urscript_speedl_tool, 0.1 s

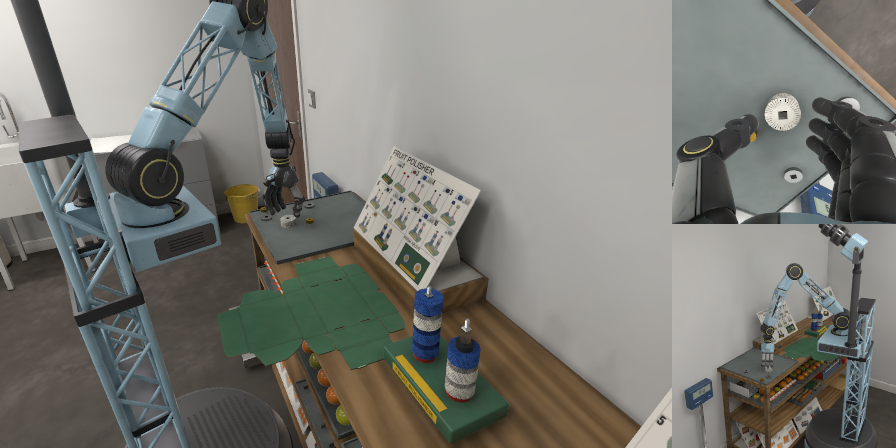R -218 666 1447, 0 100 -1, -82 1 58, 69, tips 0 -47 176, 30 45 178, 0 45 178, -30 45 178. Base. Camera 740, -2 45 89, 100 5 0

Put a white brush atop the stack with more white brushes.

speedl(in_tool([0.000, 0.002, 0.058, 0.00, 0.00, 0.00]), a=5)
rq_move(139)
set_thumb([0.000, 0.000, 0.000])
set_index([0.000, 0.000, 0.000])
set_middle([0.000, 0.000, 0.000])
set_ring([0.000, 0.000, 0.000])
set_base([0.000, 0.000, 0.00])
